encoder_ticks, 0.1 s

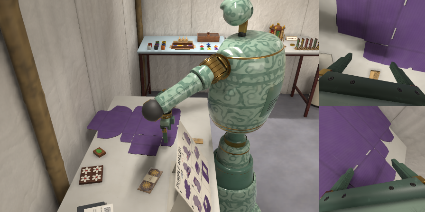R joints 44 12 -75 76 22 -44 -1, 528 53 61, 61 45 -65, 77 -15 62, 110. L joints 44 66 -83 124 79 -83 118, 275 279 64, -5 -4 -100, 52 -85 0, 110. Torso joints 419. Base. Camera -538 1195 982, 59 -62 -51, -74 -68 -3
2549,2184,1192,2912,2301,1547,2042,110,2551,2796,1107,3457,2942,1099,3389,110,419,0,0,2048

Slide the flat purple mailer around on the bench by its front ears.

2601,2162,1165,2880,2501,1395,2206,110,2550,2795,1107,3456,2941,1101,3388,110,420,0,0,2048
